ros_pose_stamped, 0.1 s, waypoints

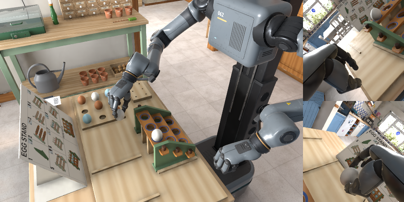R 654 -11 181, 24 10 -96, 88 39 26, 23, tips 16 19 123, 26 72 125, 6 44 64, -13 42 57. L 431 389 154, 13 -4 -99, -94 32 -13, 10, tips 17 -27 123, 25 -64 125, 6 -44 75, -13 -40 66. Base. Camera 840 681 812, -34 -69 -63, -89 45 -2
right_pose: {position: {x: 0.6536, y: -0.0113, z: 0.1811}, orientation: {x: 0.542, y: 0.830, z: 0.111, w: 0.073}}
right_gripper: {position: 0.0226}
right_thumb: {thumb_x: 0.0158, thumb_y: 0.0189, thumb_z: 0.1234}
right_index: {index_x: 0.0258, index_y: 0.0719, index_z: 0.1250}
right_middle: {middle_x: 0.0056, middle_y: 0.0441, middle_z: 0.0642}
right_ring: {ring_x: -0.0135, ring_y: 0.0419, ring_z: 0.0570}
left_pose: {position: {x: 0.4314, y: 0.3893, z: 0.1544}, orientation: {x: -0.579, y: 0.813, z: -0.051, w: 0.041}}
left_gripper: {position: 0.0101}
left_thumb: {thumb_x: 0.0174, thumb_y: -0.0274, thumb_z: 0.1234}
left_index: {index_x: 0.0251, index_y: -0.0644, index_z: 0.1247}
left_middle: {middle_x: 0.0056, middle_y: -0.0436, middle_z: 0.0748}
left_ring: {ring_x: -0.0131, ring_y: -0.0400, ring_z: 0.0665}
base: {forward: 0.0000, left: 0.0000, turn_left: 0.000}

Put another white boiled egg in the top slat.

right_pose: {position: {x: 0.5792, y: 0.0544, z: 0.1993}, orientation: {x: 0.557, y: 0.820, z: 0.108, w: 0.075}}
right_gripper: {position: 0.0083}
right_thumb: {thumb_x: 0.0177, thumb_y: 0.0290, thumb_z: 0.1221}
right_index: {index_x: 0.0248, index_y: 0.0614, index_z: 0.1228}
right_middle: {middle_x: 0.0056, middle_y: 0.0441, middle_z: 0.0641}
right_ring: {ring_x: -0.0133, ring_y: 0.0417, ring_z: 0.0573}
left_pose: {position: {x: 0.4317, y: 0.3892, z: 0.1543}, orientation: {x: -0.583, y: 0.810, z: -0.050, w: 0.041}}
left_gripper: {position: 0.0098}
left_thumb: {thumb_x: 0.0176, thumb_y: -0.0271, thumb_z: 0.1234}
left_index: {index_x: 0.0248, index_y: -0.0650, index_z: 0.1247}
left_middle: {middle_x: 0.0056, middle_y: -0.0436, middle_z: 0.0749}
left_ring: {ring_x: -0.0132, ring_y: -0.0400, ring_z: 0.0666}
